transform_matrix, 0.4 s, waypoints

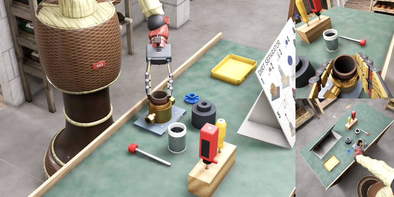R 684 8 115, 71 -45 -54, -53 -85 0, 57. Camera 1897 -740 1102, -71 41 -58, 52 85 -3
matrix: 0.462 -0.532 0.710 0.684 -0.288 -0.847 -0.447 0.008 0.839 0.002 -0.544 0.115; gripper: 0.057

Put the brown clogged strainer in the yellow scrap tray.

matrix: 0.465 -0.520 0.717 0.682 -0.283 -0.854 -0.436 0.015 0.839 0.000 -0.544 0.199; gripper: 0.043
